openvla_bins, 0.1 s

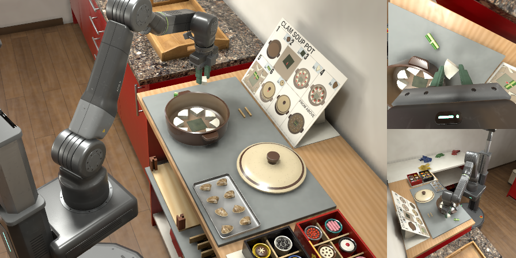R 36 -191 1813, -2 74 67, 65 -50 57, 35. Base. Camera 1179, 2 -74 -67

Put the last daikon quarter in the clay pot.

126 141 111 129 115 116 77 128 128 128
